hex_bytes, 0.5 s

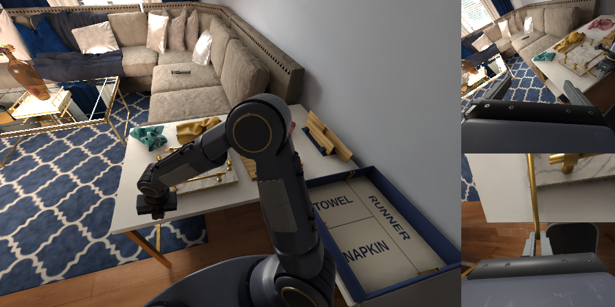R -246 603 262, -24 97 0, 94 24 25, 9. L -550 300 158, 12 42 90, 88 38 -29, 110. Base. Head -19 47. Camera 670, 0 74 68, 100 0 0

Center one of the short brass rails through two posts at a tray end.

894800808800800800FF8800800800800800800000800800800800800
